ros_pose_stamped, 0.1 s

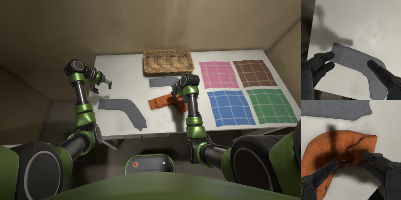R 511 -223 857, -18 -18 -97, -69 -68 25, 48, tips 0 -33 145, 12 31 147, -12 31 146. L 583 280 927, 0 0 -100, 25 -97 0, 65, tips 0 42 146, 12 -40 147, -12 -40 147. Base. Head -3 62. Camera 98 -3 1663, 47 -2 -88, -5 -100 0
right_pose: {position: {x: 0.5114, y: -0.2235, z: 0.8574}, orientation: {x: 0.916, y: -0.381, z: -0.048, w: 0.117}}
right_gripper: {position: 0.0475}
right_thumb: {thumb_x: 0.0000, thumb_y: -0.0332, thumb_z: 0.1451}
right_index: {index_x: 0.0115, index_y: 0.0315, index_z: 0.1467}
right_middle: {middle_x: -0.0115, middle_y: 0.0315, middle_z: 0.1465}
left_pose: {position: {x: 0.5834, y: 0.2803, z: 0.9267}, orientation: {x: 0.992, y: 0.126, z: 0.001, w: 0.002}}
left_gripper: {position: 0.0650}
left_thumb: {thumb_x: 0.0000, thumb_y: 0.0417, thumb_z: 0.1457}
left_index: {index_x: 0.0115, index_y: -0.0403, index_z: 0.1470}
left_middle: {middle_x: -0.0115, middle_y: -0.0404, middle_z: 0.1467}
base: {forward: 0.0000, left: 0.0000, turn_left: 0.000}
head: {pan: -0.052, tilt: 1.082}

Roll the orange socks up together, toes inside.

right_pose: {position: {x: 0.5087, y: -0.2275, z: 0.8676}, orientation: {x: 0.919, y: -0.383, z: -0.033, w: 0.084}}
right_gripper: {position: 0.0546}
right_thumb: {thumb_x: 0.0000, thumb_y: -0.0364, thumb_z: 0.1452}
right_index: {index_x: 0.0115, index_y: 0.0351, index_z: 0.1467}
right_middle: {middle_x: -0.0115, middle_y: 0.0350, middle_z: 0.1465}
left_pose: {position: {x: 0.5833, y: 0.2803, z: 0.9267}, orientation: {x: 0.992, y: 0.126, z: 0.001, w: 0.002}}
left_gripper: {position: 0.0652}
left_thumb: {thumb_x: 0.0000, thumb_y: 0.0420, thumb_z: 0.1457}
left_index: {index_x: 0.0115, index_y: -0.0407, index_z: 0.1470}
left_middle: {middle_x: -0.0115, middle_y: -0.0405, middle_z: 0.1467}
